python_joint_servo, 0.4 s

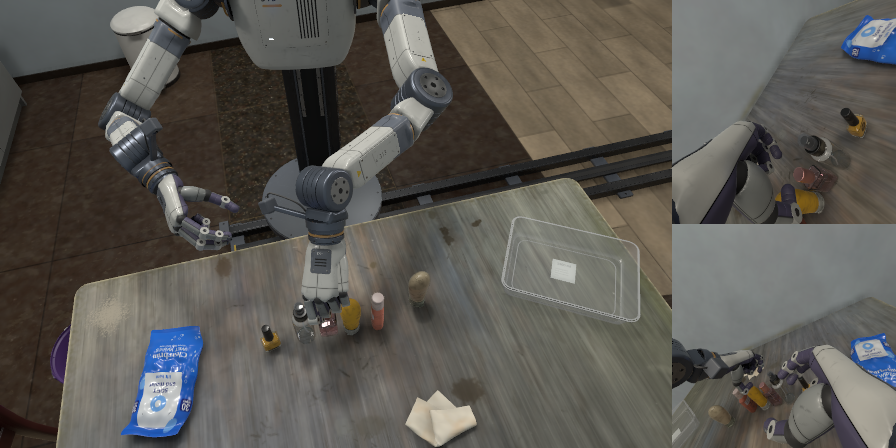R joints 41 37 -30 100 -111 46 -120, 640 -104 220, 9 90 -42, 100 -10 0, 51, tips 15 14 124, 23 80 125, 6 81 125, -10 40 66, -22 39 60. L joints 75 10 -65 54 41 -69 28, 761 70 125, 3 13 -99, -98 20 0, 21, tips 16 -22 106, 17 -72 107, 6 -44 74, -10 -40 66, -22 -39 60. Torso joints 577. Base. Camera 1157 131 888, -60 -5 -80, 0 100 -6
right.servo_j([0.714, 0.653, -0.523, 1.738, -1.941, 0.811, -2.097])
right.gripper.move(0.051)
right.move_thumb(0.015, 0.014, 0.124)
right.move_index(0.023, 0.080, 0.125)
right.move_middle(0.006, 0.081, 0.125)
right.move_ring(-0.010, 0.040, 0.066)
right.move_little(-0.022, 0.039, 0.060)
left.servo_j([1.315, 0.176, -1.135, 0.949, 0.723, -1.207, 0.487])
left.gripper.move(0.021)
left.move_thumb(0.016, -0.022, 0.106)
left.move_index(0.017, -0.072, 0.107)
left.move_middle(0.006, -0.044, 0.074)
left.move_ring(-0.010, -0.040, 0.066)
left.move_little(-0.022, -0.039, 0.060)
torso.move(0.577)
base.move(0.000, 0.000, 0.000)

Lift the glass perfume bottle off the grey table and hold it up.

right.gripper.move(0.052)
right.move_thumb(0.015, 0.013, 0.124)
right.move_ring(-0.010, 0.040, 0.065)
right.move_little(-0.021, 0.039, 0.059)
left.servo_j([1.271, 0.175, -1.171, 0.929, 0.708, -1.141, 0.508])
left.gripper.move(0.015)
left.move_thumb(0.017, -0.025, 0.106)
left.move_index(0.018, -0.066, 0.107)
left.move_middle(0.006, -0.044, 0.075)
left.move_little(-0.021, -0.039, 0.060)
